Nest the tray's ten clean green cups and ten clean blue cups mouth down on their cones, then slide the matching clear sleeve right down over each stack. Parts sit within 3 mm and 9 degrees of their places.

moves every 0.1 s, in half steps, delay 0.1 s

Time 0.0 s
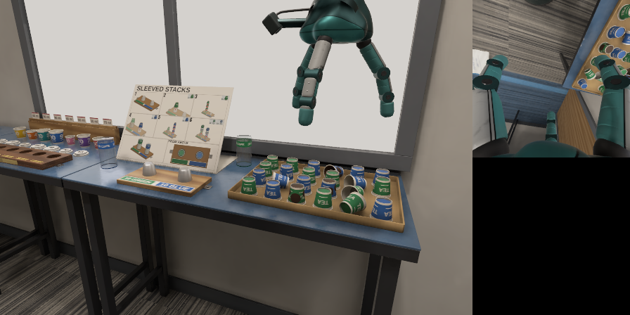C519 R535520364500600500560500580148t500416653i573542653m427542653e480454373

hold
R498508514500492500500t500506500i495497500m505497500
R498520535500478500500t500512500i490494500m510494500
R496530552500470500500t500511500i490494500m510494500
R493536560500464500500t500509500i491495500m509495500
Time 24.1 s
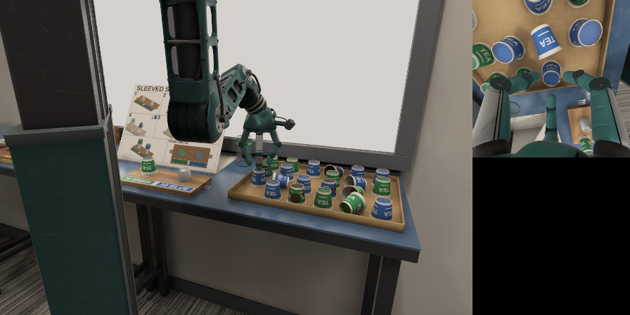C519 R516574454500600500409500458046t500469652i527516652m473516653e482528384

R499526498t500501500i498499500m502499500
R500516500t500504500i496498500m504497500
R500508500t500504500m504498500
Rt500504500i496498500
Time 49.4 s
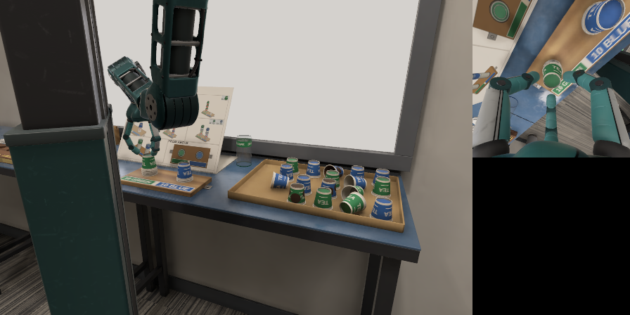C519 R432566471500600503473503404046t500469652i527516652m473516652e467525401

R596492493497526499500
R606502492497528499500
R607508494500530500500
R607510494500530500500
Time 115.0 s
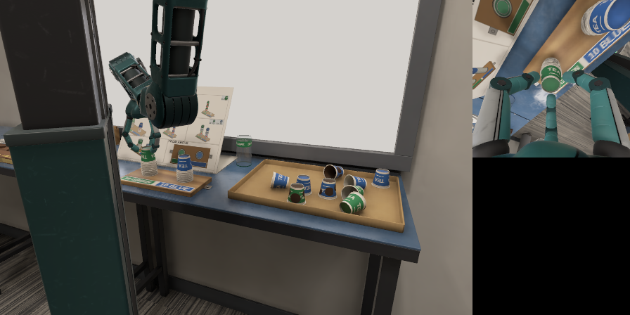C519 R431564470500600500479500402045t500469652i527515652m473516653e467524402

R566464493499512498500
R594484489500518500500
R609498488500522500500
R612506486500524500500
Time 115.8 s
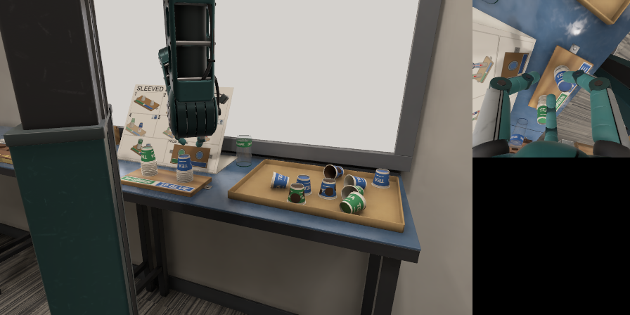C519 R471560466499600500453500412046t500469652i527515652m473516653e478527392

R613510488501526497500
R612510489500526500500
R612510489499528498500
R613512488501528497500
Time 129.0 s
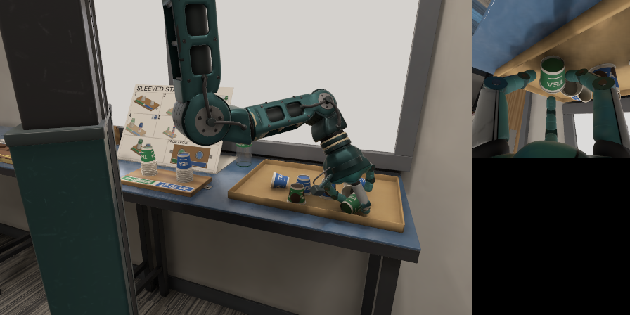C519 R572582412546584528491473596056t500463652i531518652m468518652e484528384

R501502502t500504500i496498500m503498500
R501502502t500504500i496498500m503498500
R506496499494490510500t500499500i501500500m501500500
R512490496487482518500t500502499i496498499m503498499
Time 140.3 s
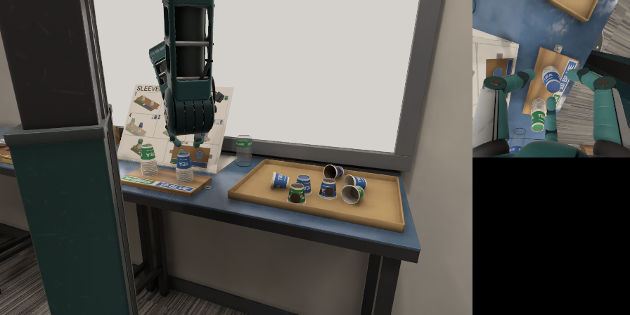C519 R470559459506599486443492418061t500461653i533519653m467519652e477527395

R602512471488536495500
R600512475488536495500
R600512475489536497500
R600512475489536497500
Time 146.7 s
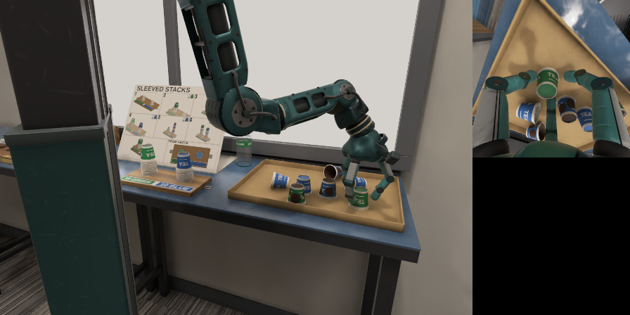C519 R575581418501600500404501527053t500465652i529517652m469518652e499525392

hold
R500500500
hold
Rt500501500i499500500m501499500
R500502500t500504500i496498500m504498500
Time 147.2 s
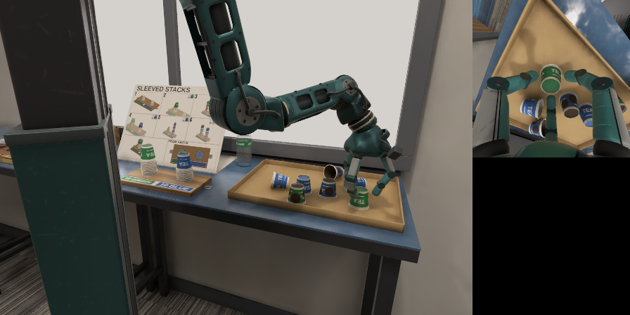C519 R576579419501600500404501527052t500466652i530517652m470517652e500525393

R500504500t500506500i495497500m505497500
R501504502t500510500i491495500m509495500
Rt500502499i498499499m503498499
R500502500t500500501i500500501m501500500
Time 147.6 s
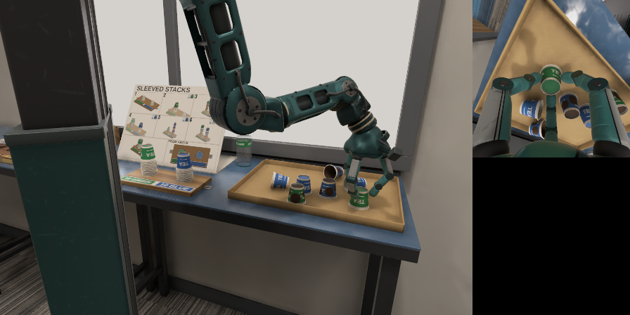C519 R576580419501600500404500527037t500474652i523513652m477513652e500525393

Rt500504500i497498500m503498500
Rt500504501i497498501m503498501
R500498500t500505500i495497500
R498480501t500502499i497499499m502499499
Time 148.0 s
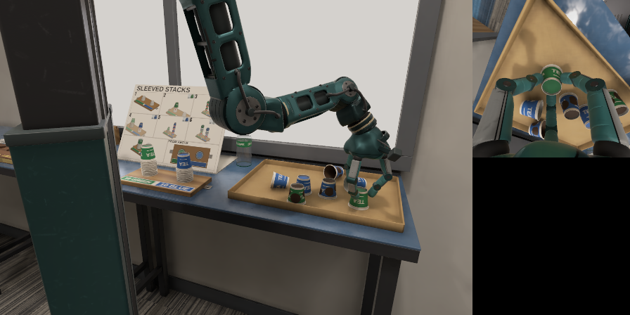C519 R576580419501600500404501527034t500475653i522513653m478513653e500525393

R495456503t500505497i493496496m506496496
R475436509498494501500t500505497i493496496m507496496
R450428517499486503500
R426438527501480502500
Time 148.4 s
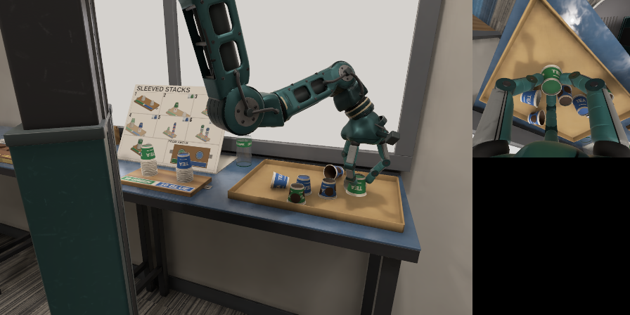C519 R572569420501600500403501524032t500476652i521512652m479512652e499525393

R408460532500476500500
R399478535498472501500
R397486536499470503500
R398490538501468502500
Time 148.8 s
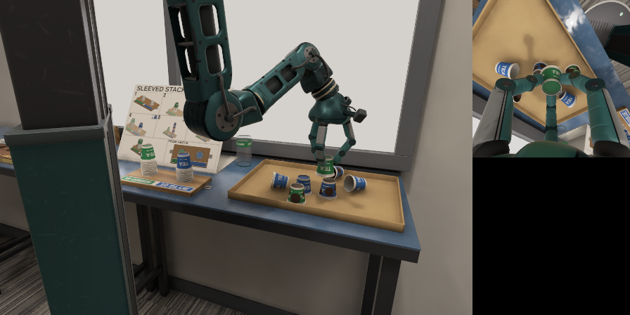C519 R553561427501600499400501505031t500477652i521512652m479512651e489527389

R395492537501468502500
R395492537501466502500
R395492537499464503500
R398492538499462503500
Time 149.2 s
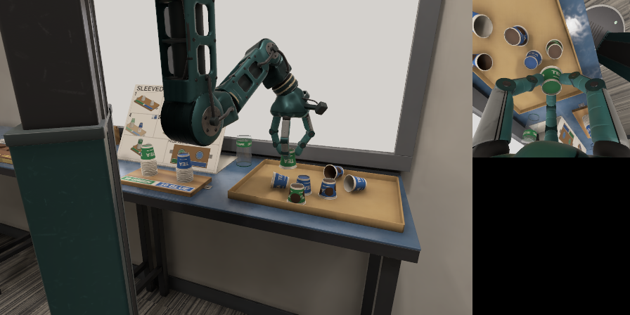C519 R530559435501600500402501481031t500477652i521512652m480512651e480528382

R398492538502462504500
R400492537502462504500
R401490536501462502500
R400492534499462503500
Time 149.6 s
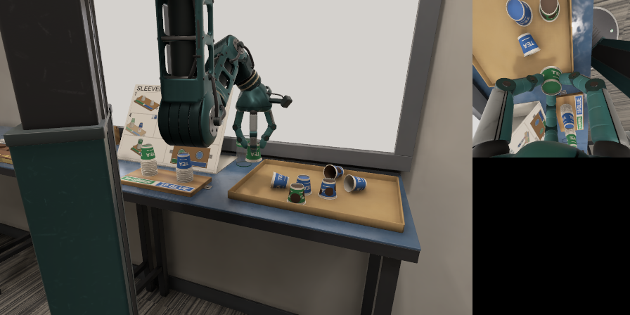C519 R509557443501600500411501454031t500477652i521512652m480512651e479527377

R400492537499462503500
R398492538499462503500
R398490538501462502500
R398490538502464504500
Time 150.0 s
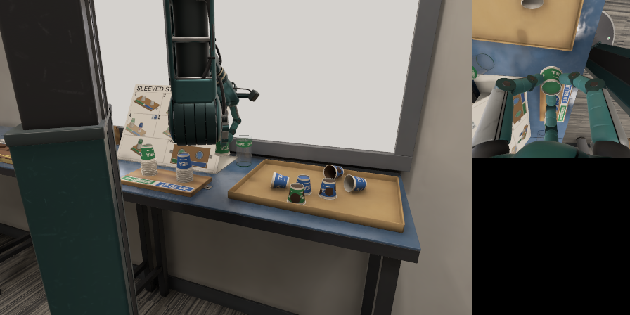C519 R487555450501600500428501431030t500477652i521512652m480512651e482527380

R396490539499464503500
R393490538499464503500
R395492537499466503500
R396492539499468503500
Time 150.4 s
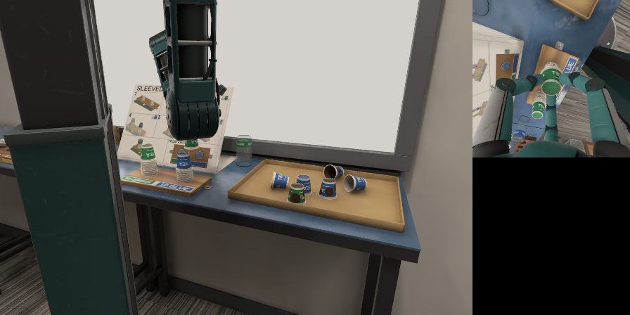C519 R464552458501600500448500414030t500477652i521512652m480512651e479527389

R396490539501468502500
R395490537501470502500
R399494535501472502500
R416502530501478502500
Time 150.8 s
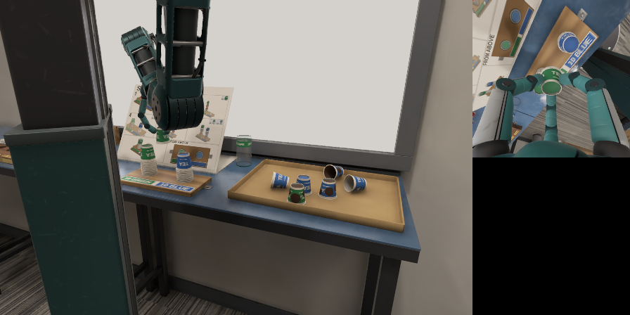C519 R442550466501600500469500405030t500477652i521512652m480512651e470525401

R440512523501484502500
R468510512
R490504503
hold
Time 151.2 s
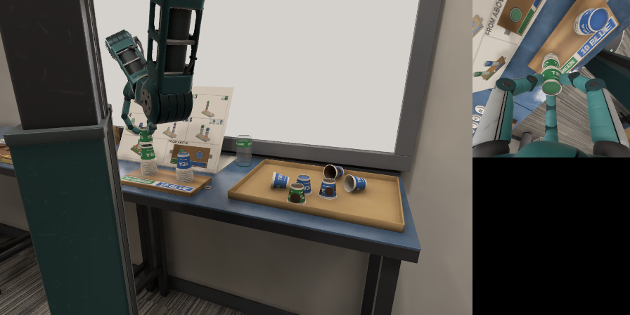C519 R431552470501600500479500402030t500477652i521512652m480512651e464523406

hold
R501520502
R501538502
R502546499
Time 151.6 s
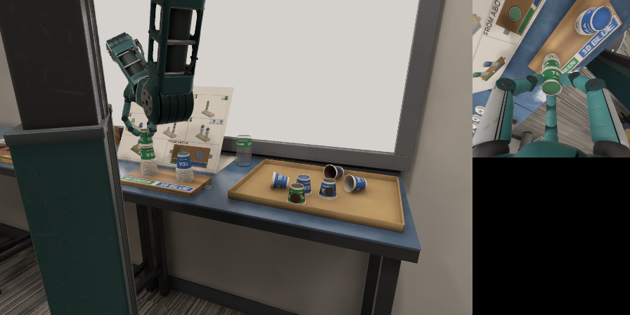C519 R431555471500600500479500402030t500477652i521512652m480512651e464523406

R502544499
R502534499
R500522500t500503499i496497499m503497499
R500516500t500501500i499499500m501499500
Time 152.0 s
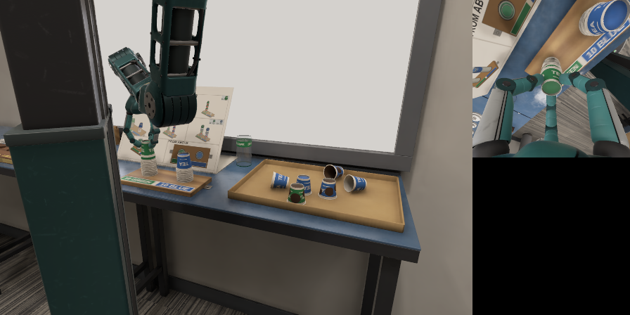C519 R431563470500600500479500402031t500477652i521512652m480512651e466524403

Rt500499500i501500500m500500499
Rt500499500m499500500
Rt500498500i501501500m499501500
Rt500498500i502501500m498501500
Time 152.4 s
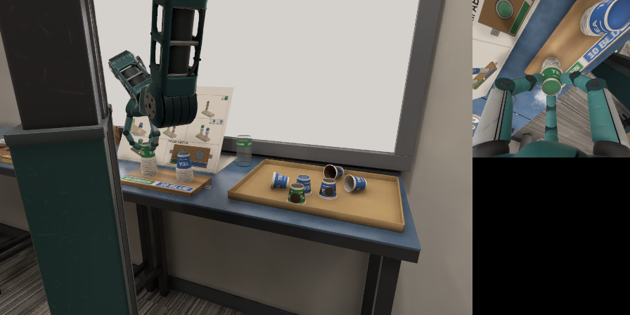C519 R431564471500600500478500402034t500475652i522513652m478513651e466524403

Rt500496500i504502500m497502500
Ri503502500
Rt500497500
R500484500t500498500i501501500m498501500
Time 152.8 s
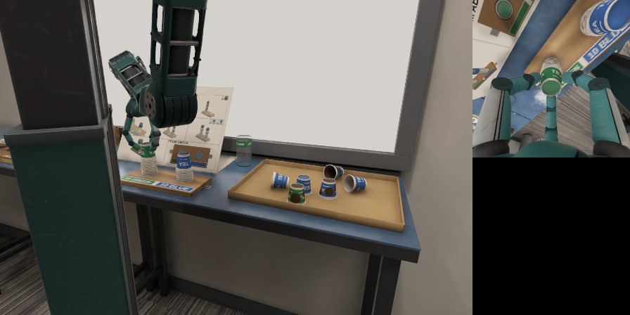C519 R431564470500600500478500402041t500471652i525515652m475514652e466524403

R502462499t500498500i501501500
R522454495500504500500t500493501i506504501m493504501
R556460491497510499500t500492501i507504501m493504501
R585480485496516500500t500494500i506503500
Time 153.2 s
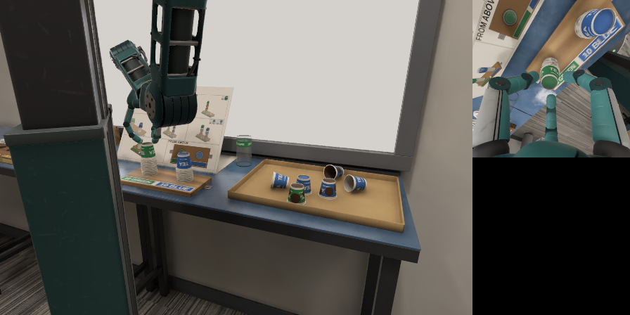C519 R435557470500600500476500403050t500466653i529517653m471517652e466524403

R603498482496520502500m497502500
R611508480498522501500
R611512480497522499500
R610514481497524499500
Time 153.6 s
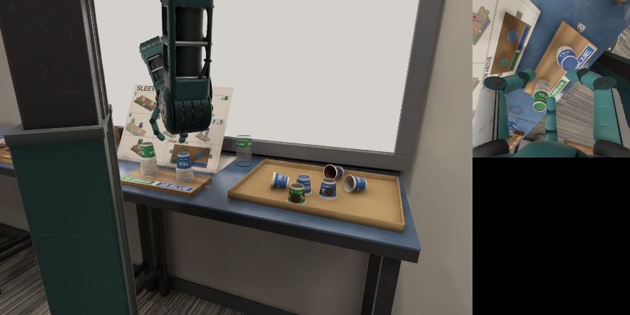C519 R454556467499600498464498407059t500462652i533519652m467519652e474526397

R610514481497526499500
R611514480497526499500
R612514482497526499500
R612514482498526501500
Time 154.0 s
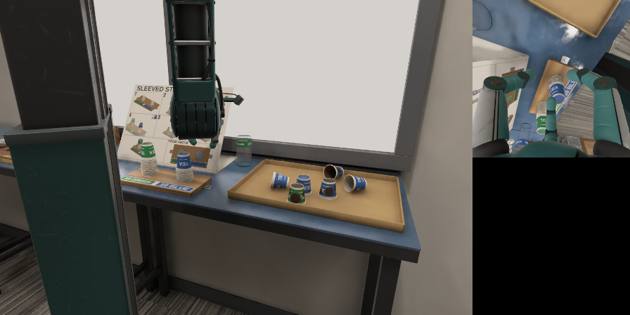C519 R481560462497600496445495416060t500462652i533519652m467519652e480527390

R611514480498528501500
R611514480497528499500
R611514483497526499500
R611512483497526499500
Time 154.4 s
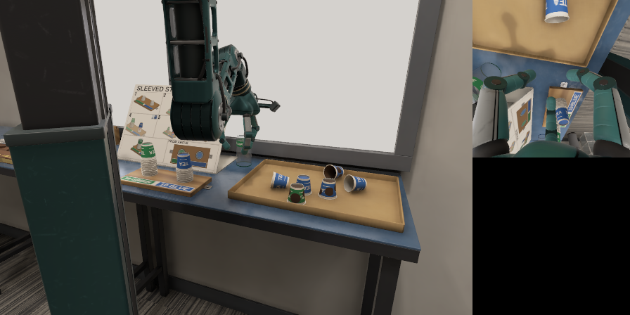C519 R505563457495600495429493430060t500462652i533519652m467519652e482527387

R612512482498526501500
R612514482498526501500
R612514482497524499500
R611514483497522499500
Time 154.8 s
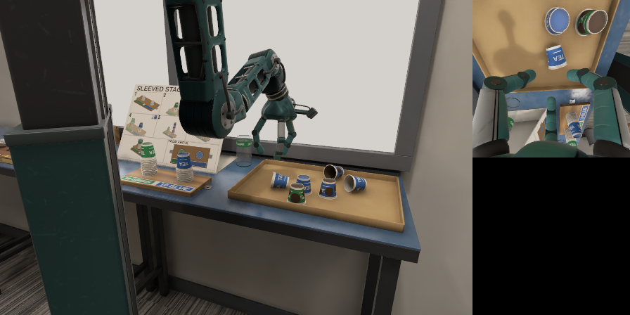C519 R529566453491600495417490445060t500462652i533519652m467519652e486527392

R611512483498522501500
R612512482500522500500
R612512482500520500500
R612514482498518501500
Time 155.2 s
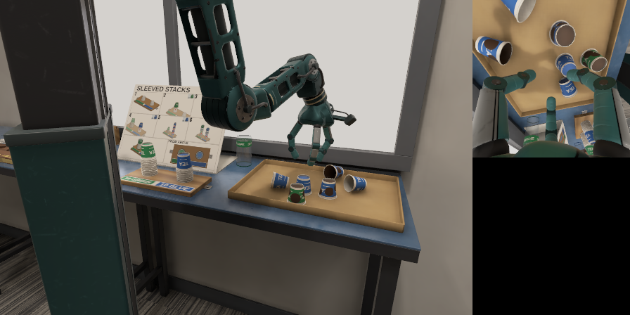C519 R550568450489599496410488458060t500462652i533519652m467519652e496525399

R613514484498518501500
R611512483497518499500
R604512484499516498500
R584512488500512500500
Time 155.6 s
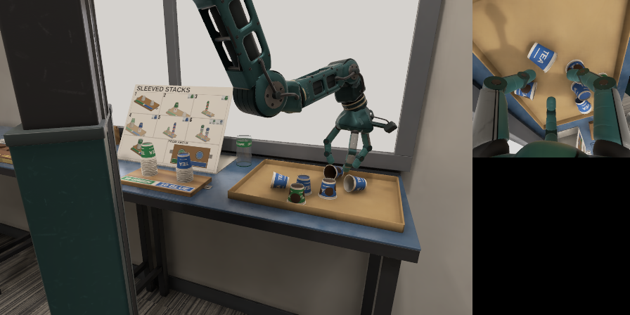C519 R577572445487599496405486472060t500462652i533519652m467519652e512519405

R556512491500508500500
R529506496
R511502499
hold
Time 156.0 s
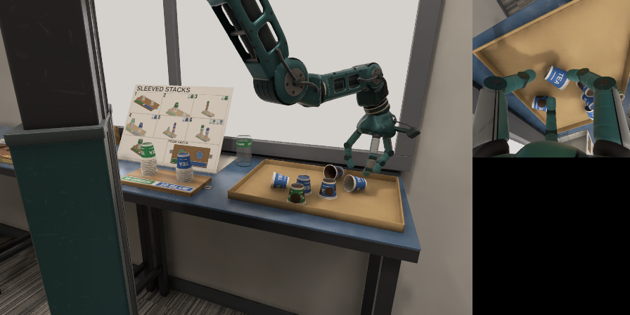C519 R588574443486599497404485477060t500462652i533519652m467519652e522513407

hold
R496516502
R496534500500502500500
R493540499
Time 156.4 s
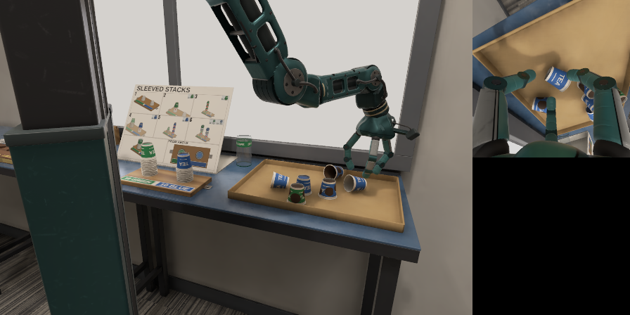C519 R587576443486599497404486477060t500462652i533519652m467519652e522513407

R495536498t500502500i499499500m502499500
R496530500t500503499i496498499m504498499
R497522499t500502500i498499500m502499500
R498512501t500504500i496498500m504498500
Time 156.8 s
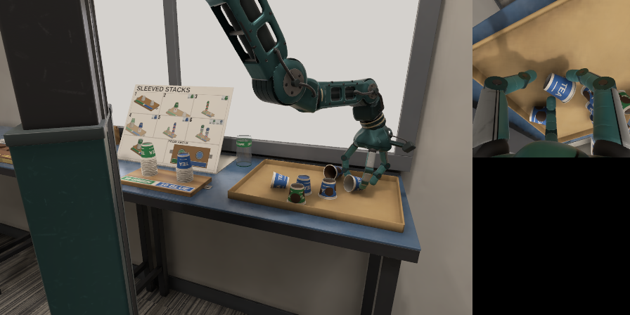C519 R587583443486599497404486478055t500464652i531518652m469518652e522514407

R498506501i497498501
Rt500504500i496498500m504498500
R497500499501500497500t500504500i496498500m504498500
R492482502502502495500t500502500i497498499m503498499
